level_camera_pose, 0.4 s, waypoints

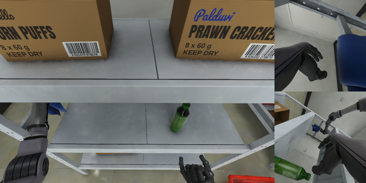R 205 509 119, -7 7 99, -99 -9 -7, 41, tips 15 8 124, 24 85 126, 5 43 74, -11 40 66, -27 38 59. L -614 480 452, -65 76 2, 33 31 -89, 42, tips 15 -18 124, 23 -75 125, 5 -75 125, -13 -75 122, -34 -76 110. Base. Head 0 48. Camera 695, 0 74 67, 100 0 0
R551627280493507599401491493041t500500500i500500500m500500500r500500500l500500500 L346620363435576502533531411042t500500500i500500500m500500500r500500500l500500500 B500500500 E500500

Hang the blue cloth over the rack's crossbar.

Rm500501500 L355605363419559504530547417042i501500500
